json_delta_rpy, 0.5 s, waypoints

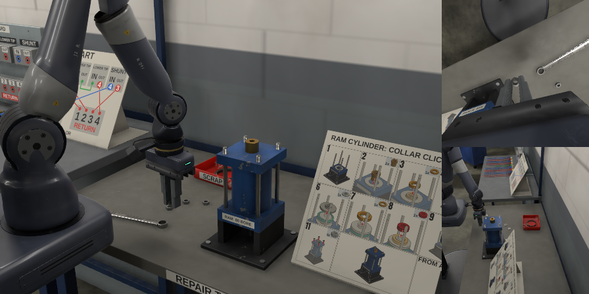R 307 -132 111, 0 0 -100, 12 99 0, 16. Base. Camera -528 -850 665, 77 53 -36, 57 -82 -2

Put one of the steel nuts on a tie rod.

{"arm": {"position": {"x": 9.3, "y": -17.7, "z": 105.6}, "rotation": {"roll": -0.1, "pitch": 0.3, "yaw": 57.7}, "grip": 0.11}}
